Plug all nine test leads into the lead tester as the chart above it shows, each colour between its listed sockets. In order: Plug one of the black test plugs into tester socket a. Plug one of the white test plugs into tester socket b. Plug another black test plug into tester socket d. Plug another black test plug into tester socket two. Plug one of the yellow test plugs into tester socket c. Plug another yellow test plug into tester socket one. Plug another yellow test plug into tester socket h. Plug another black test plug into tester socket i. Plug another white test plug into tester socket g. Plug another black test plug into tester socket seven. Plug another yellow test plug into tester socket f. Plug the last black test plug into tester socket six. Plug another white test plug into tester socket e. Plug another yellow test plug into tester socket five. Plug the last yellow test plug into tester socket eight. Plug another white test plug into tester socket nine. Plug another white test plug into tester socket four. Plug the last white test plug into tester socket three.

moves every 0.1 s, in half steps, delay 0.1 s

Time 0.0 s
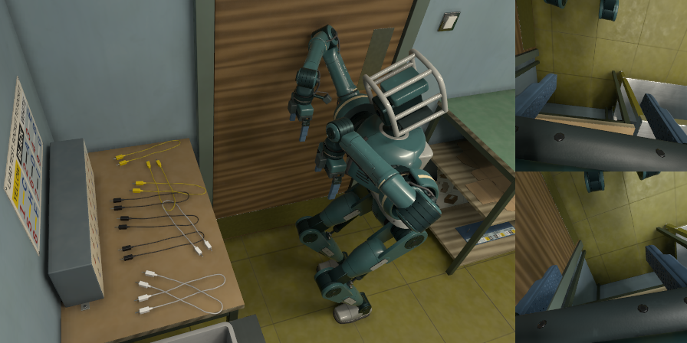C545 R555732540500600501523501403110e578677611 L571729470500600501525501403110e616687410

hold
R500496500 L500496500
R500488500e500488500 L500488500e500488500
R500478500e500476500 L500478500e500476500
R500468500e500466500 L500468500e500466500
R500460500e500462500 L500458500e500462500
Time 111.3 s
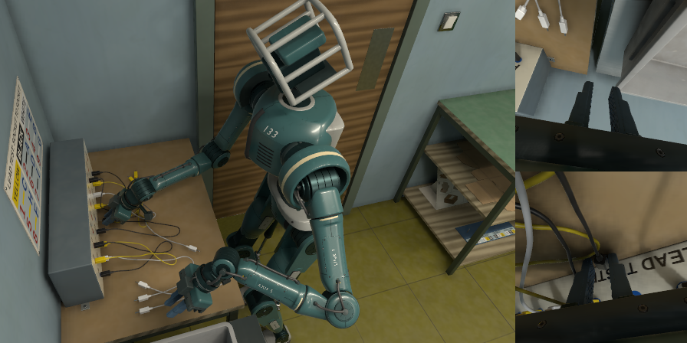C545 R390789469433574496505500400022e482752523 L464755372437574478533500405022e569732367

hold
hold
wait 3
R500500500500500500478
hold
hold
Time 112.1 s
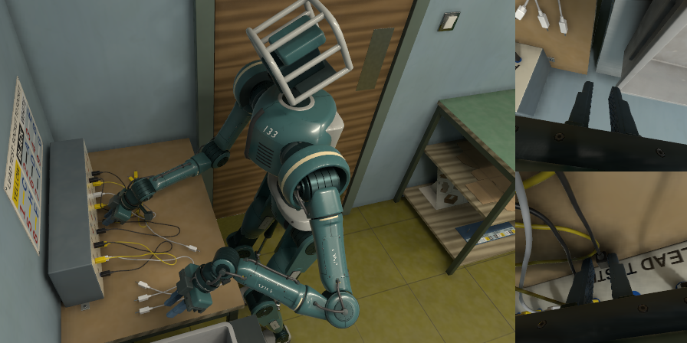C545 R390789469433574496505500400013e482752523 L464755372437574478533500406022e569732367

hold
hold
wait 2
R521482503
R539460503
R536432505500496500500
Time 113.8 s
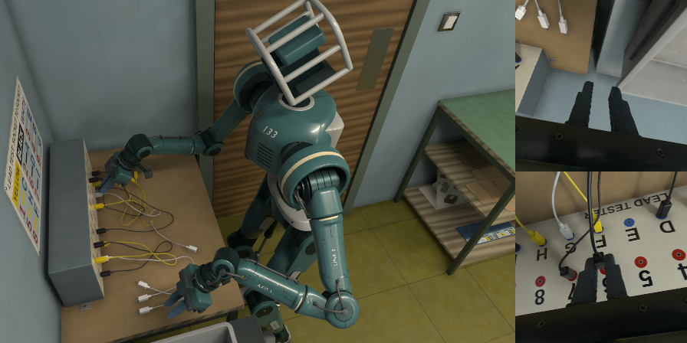C545 R390758477437574478532500405012e476750535 L463755372437574478533500406022e569732367

hold
R494502496
R485504492
R480502492
R481500494
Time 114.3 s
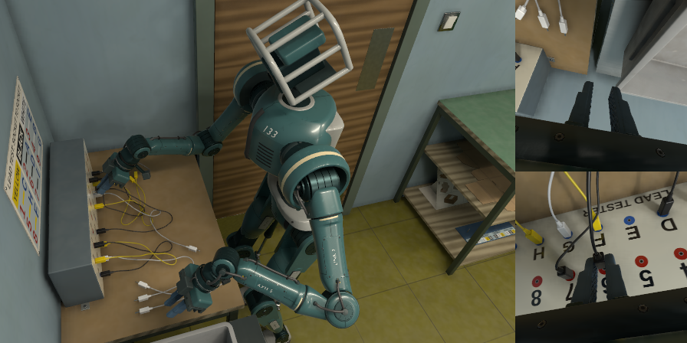C545 R388759476437574478532500405012e474749534 L463755372437574478533500406022e569732367

R480500492
R475500490
R468502489499500503500
R465502488498498505500
R471502490
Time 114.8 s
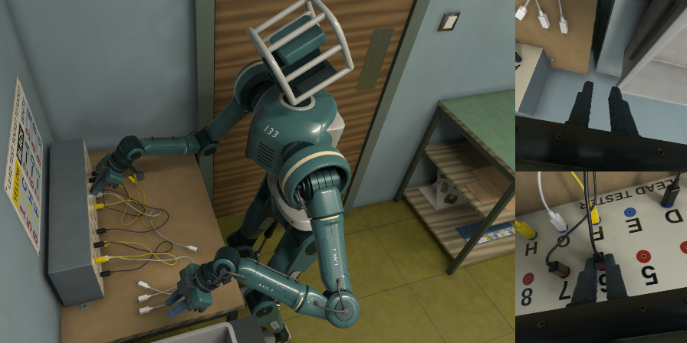C545 R384758475437575479532500405012e471747531 L464755372436574478533500405022e569732367

R473500491496500506500
R476500492
hold
R479500493
R489500496497500504500
R502502499499500503500
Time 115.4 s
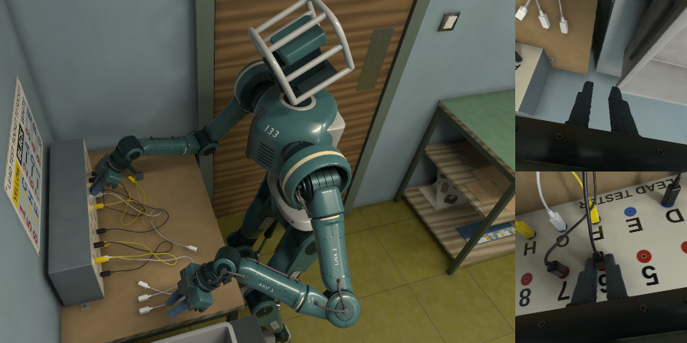C545 R384758475437575479532500405012e471747531 L464755372436574478533500406022e569732367

R504502500
hold
hold
R503502501499500498500
hold
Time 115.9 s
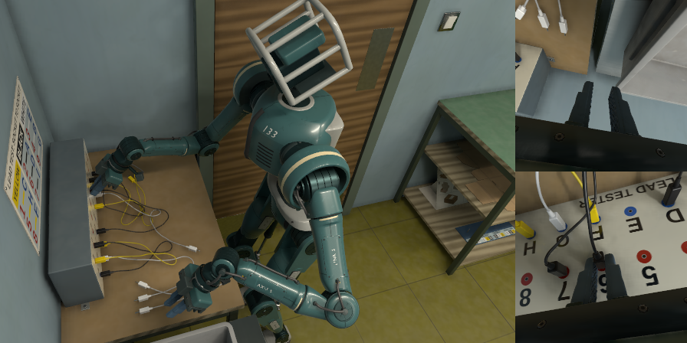C545 R384758475436574478532500405012e472747532 L463755372437574478533500406022e569732367

R504502500499500498510
hold
hold
hold
R501496502
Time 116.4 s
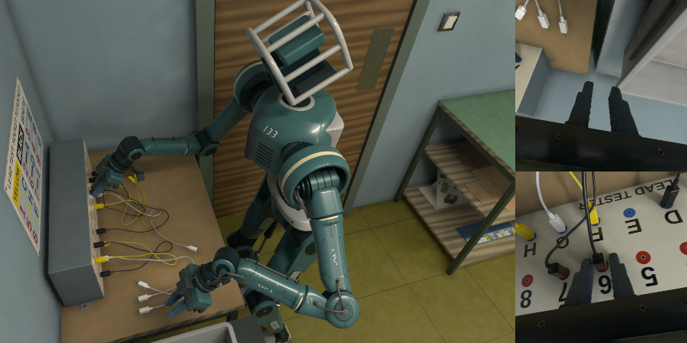C545 R384759475437574478532499405022e472748532 L464755372437574478533500406022e569732367

R509470505
R517448507
R516458505
hold
hold
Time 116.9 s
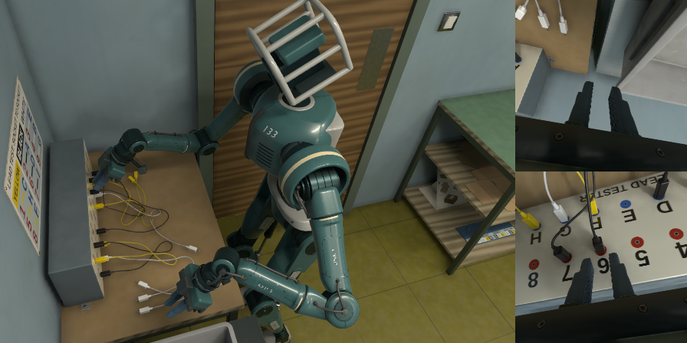C545 R387751476437574478532499405022e471747532 L464755372437574478533500405022e569732367

hold
hold
Le500470478
Le500440455
L500500500e498426450
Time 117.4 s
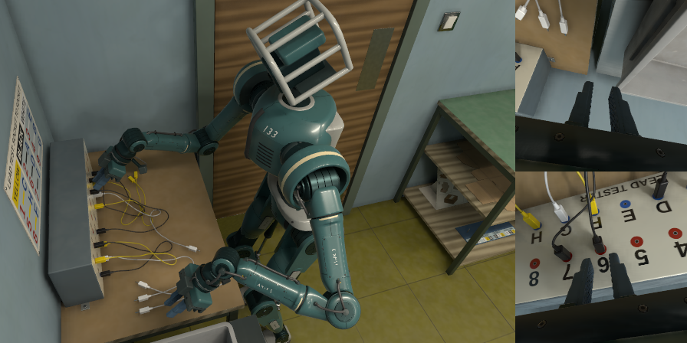C545 R387751476437574478532499405022e471747532 L463755372437574477533499406022e569726363

Le493430459
Le492434466
L500500500502502499500e490440471
Le490446476
Le489452481
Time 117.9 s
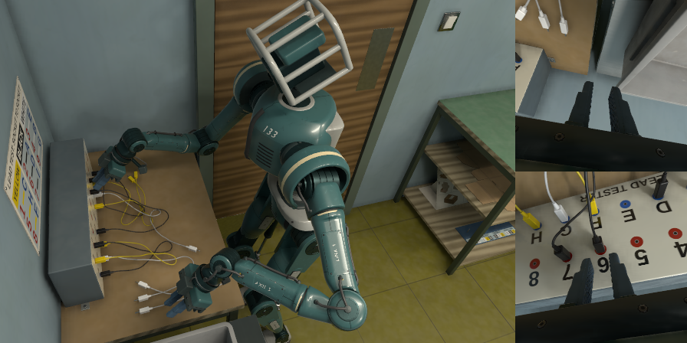C545 R387751476437574478532499405022e471747532 L463755372437574478532500405022e567709354

Le490458485
Le490464489
Le491470491
Le489470492
Le492474493
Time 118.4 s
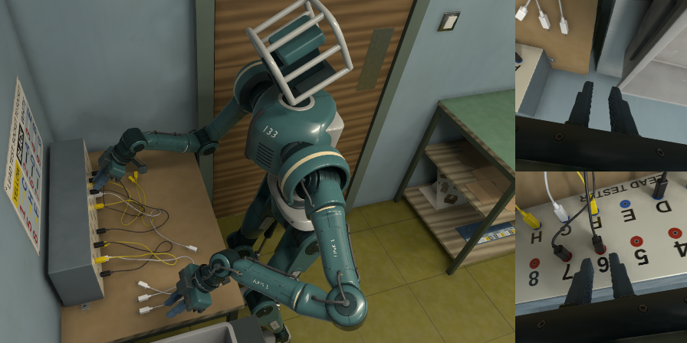C545 R387751476437574478532499405022e471747532 L463755372437574478532500405022e564700351

Le493478495
Le493478495
hold
L501500502e494482496
Le489478496
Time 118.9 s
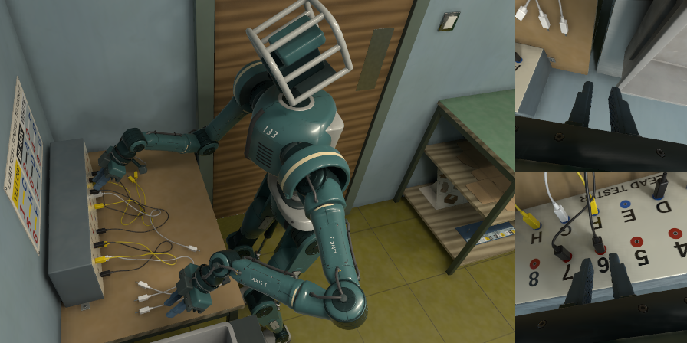C545 R387751476437574478532499405022e471747532 L464755372437574478532500405022e563695350

hold
hold
hold
hold
R516480537 L494510538500498500500
R532460574 L484522577
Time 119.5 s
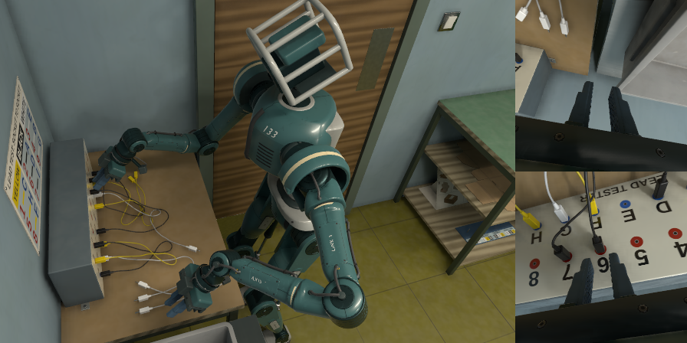C545 R387751476437574478532499405022e472747534 L463755372437574478533500405022e560694350

R532452596 L461542575
R523456602 L436560547
R518456605502500499500 L424572526
R518456605 L425572519502500499500
R519456607 L437576513e438544528
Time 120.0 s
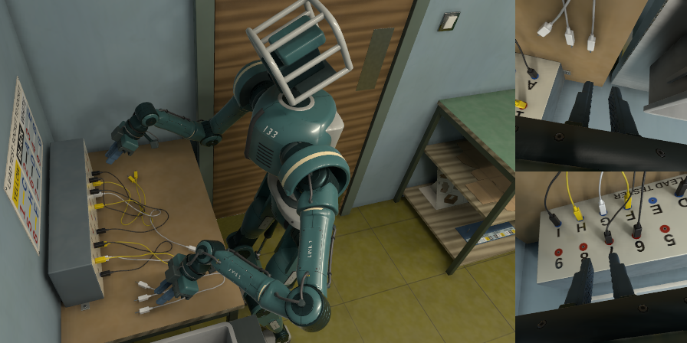C545 R395739502437574478532500405022e475747551 L449769387437574478533500406022e539710355

R519458598 L453574508
R512474561 L475548503
R504490522 L491518500
hold
hold
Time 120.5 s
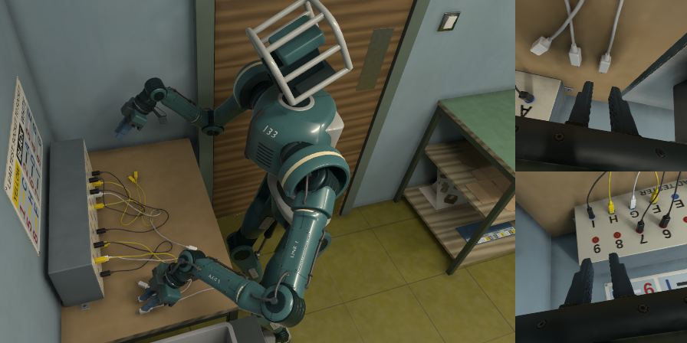C545 R398732518437574478532500405022e477746559 L441782388437574478533500406022e533715358

hold
hold
L497526499500498500500
L494550501500496500500
R498500501 L495552503
L498538501
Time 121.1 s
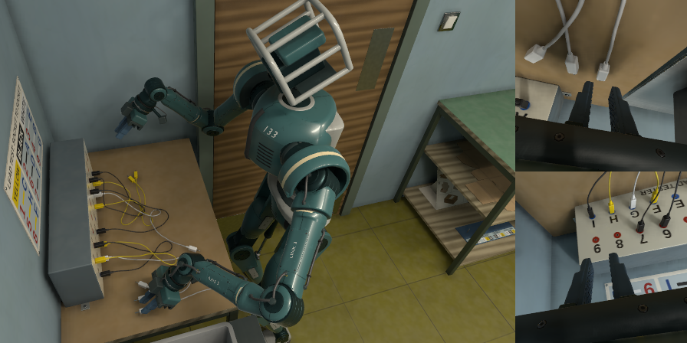C545 R398732518437574478532500405022e476746559 L440788388437575477535500406022e531719361

L500520500
hold
hold
L500504500500500500478
hold
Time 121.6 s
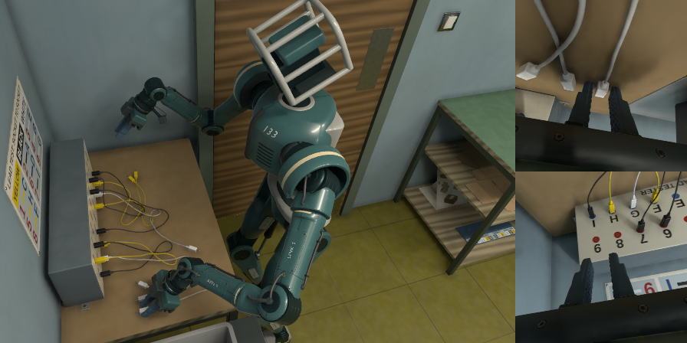C545 R398732518437574478532500405022e476746559 L440791388437574476535500406021e531721362

L500504500
hold
hold
hold
R500500500 L500464504e497480490
L499426512e497464481
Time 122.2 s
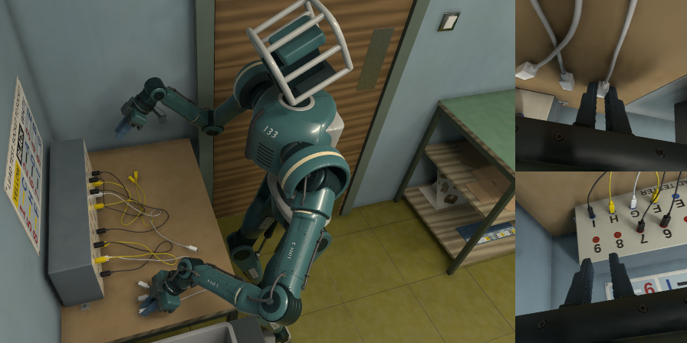C545 R398732518437574478532500405022e476746559 L440791388437574477535500406012e531719361

L495404531e488464486
L496410555
L493416572500502500500
L493422581
L491426587500502500500
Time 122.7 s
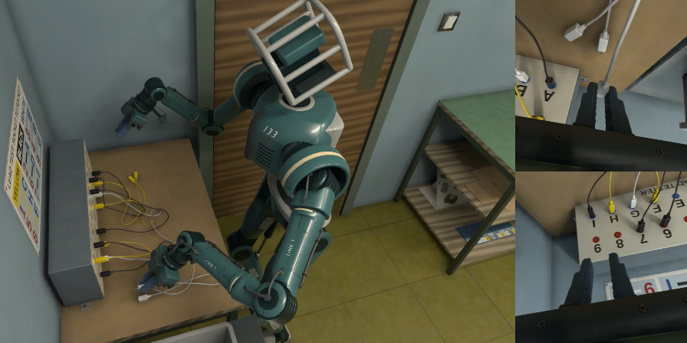C545 R398732518437574478532500405022e476746559 L439768401437574478534500406012e524714361

L488430588499502498500e432496533
L481442594499502498500e422496545
L475452599e417500558
L470466602e418506569
L466476604e423508578
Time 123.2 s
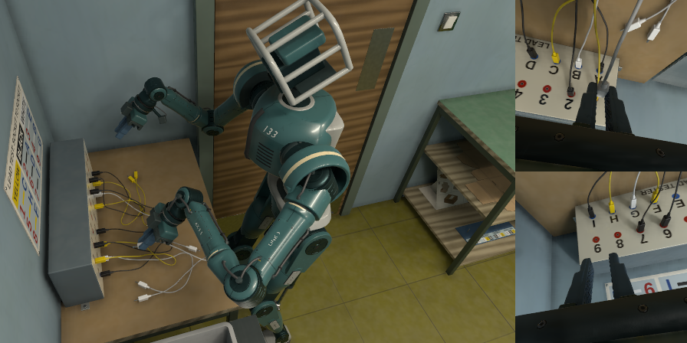C545 R398732518437574479532500405022e477746559 L434752426437574478533500406012e504714375

L463490605500502500500e429508586
L457496603e436504592
L447504600e444502594
L438512591e453500594
L424526568e464500587
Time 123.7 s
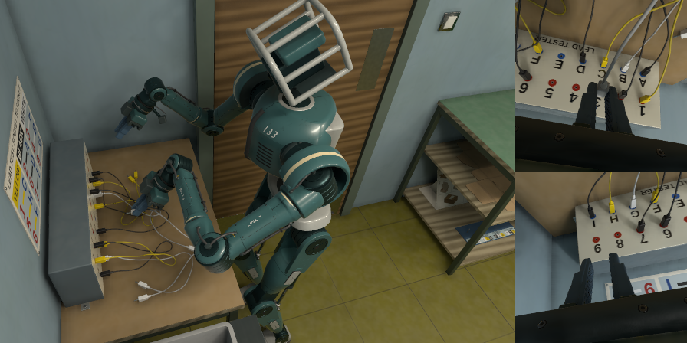C545 R398732518437574479532500405022e476746559 L422751453437575478532500405012e487715399

L412536543e476500574
L409552523e486504563
L422568514e492510560
L457584521e502524555
L489590528501500502500e509532549
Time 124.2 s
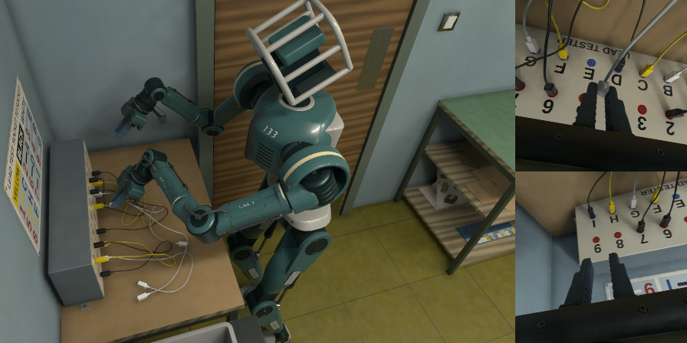C545 R398732518437574479532500405022e476746559 L402764462437575478533499405012e484717418

L486580516e512526543
L469558495e505512538
L475532490e502502521
L490512494
hold
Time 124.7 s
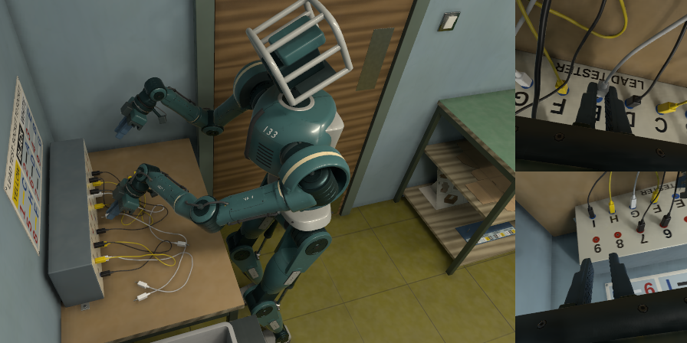C545 R398732518437574478532500405022e476746559 L397779465437574478532500405012e485720426

hold
hold
hold
L489502496
L479504493
L476502492
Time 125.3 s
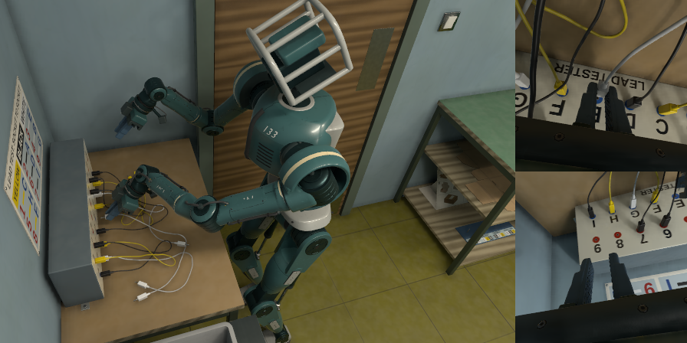C545 R398732518437574478532500405022e476746559 L396779464437574478532500405012e484720428

L481500494
L479498493
L473498491
L463500487500500504500
L465502488499500507500
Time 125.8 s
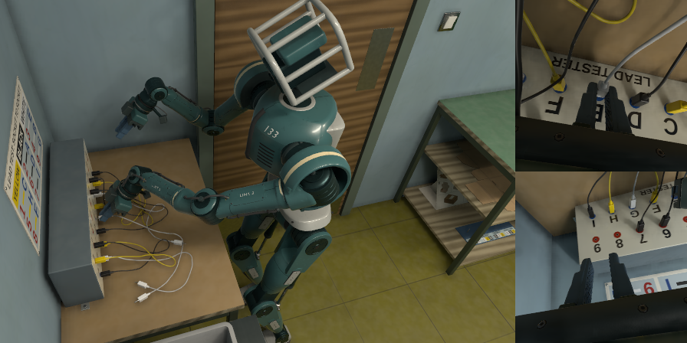C545 R398732518437574478532500405022e476746559 L391779462438575478533499406012e484718434

L472500489
hold
hold
hold
L490500498500502504500
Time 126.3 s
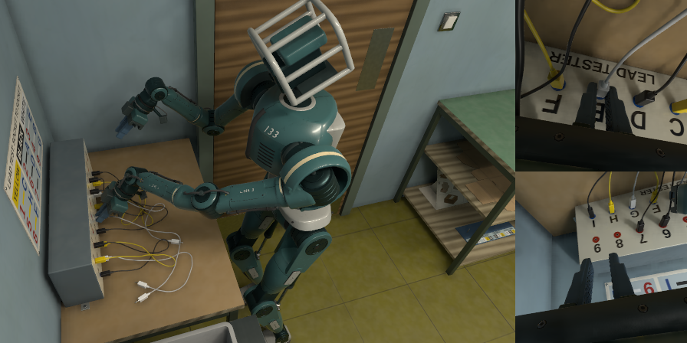C545 R398732518437574478532500405022e476746559 L389779462438575478533500406012e484717435

L501502502499502503500
L504502503
hold
hold
hold
